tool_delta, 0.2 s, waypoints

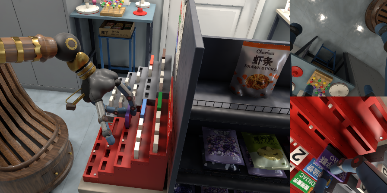R -55 533 573, 58 81 -11, 11 6 99, 195, tips 0 -142 158, -11 0 160, 0 140 160, -31 0 185. L -192 261 1462, 0 100 0, -29 0 -96, 195, tips 0 110 179, 110 0 179, 0 -110 179, -110 0 179. Camera 665, 2 62 78, 100 -4 0

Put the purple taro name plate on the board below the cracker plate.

R502501503t500500500i499500499m500499499r504500499 L500501500500500500500
